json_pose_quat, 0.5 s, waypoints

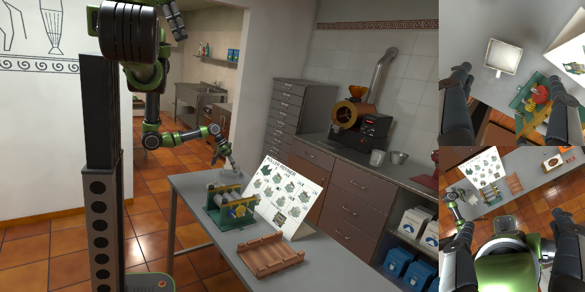R 180 -247 1694, 43 0 -90, -2 -100 -1, 126, tips 0 -75 146, 12 74 147, -12 74 147. L 482 254 1023, 12 15 -98, 76 -65 0, 126, tips 0 74 146, 12 -74 147, -12 -73 147. Base. Camera 163 -1134 1666, 18 92 -34, 98 -16 10
{"right": {"position": [0.180, -0.247, 1.694], "rotation": [0.003, -0.975, 0.012, -0.222], "gripper": 0.126, "thumb": [0.000, -0.075, 0.146], "index": [0.012, 0.074, 0.147], "middle": [-0.012, 0.074, 0.147]}, "left": {"position": [0.482, 0.254, 1.023], "rotation": [0.042, -0.903, -0.418, -0.087], "gripper": 0.126, "thumb": [0.000, 0.074, 0.146], "index": [0.012, -0.074, 0.147], "middle": [-0.012, -0.073, 0.147]}, "base": [0.000, 0.000, 0.000]}

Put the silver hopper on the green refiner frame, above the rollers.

{"right": {"position": [0.181, -0.247, 1.694]}, "left": {"position": [0.574, 0.435, 0.979], "rotation": [0.127, -0.750, -0.632, -0.147], "thumb": [0.000, 0.075, 0.145], "index": [0.012, -0.074, 0.146]}}
